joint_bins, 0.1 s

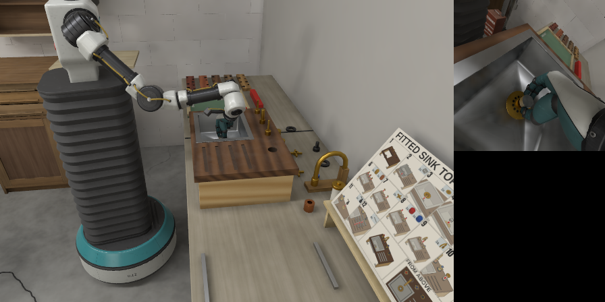R joints 36 22 62 55 -104 -92, 495 -318 95, -1 0 -100, 1 100 0, 22, tips 15 28 124, 24 66 125, 6 65 125, -10 43 56, -22 42 51. Torso joints 445. Base. Camera 136 -1468 786, 26 80 -54, 95 -31 1

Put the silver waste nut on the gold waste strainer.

128 128 127 127 129 127 20 128 128 128 128 128 128 128 128 128 128 128 128 128 128 128 128 128 128 128
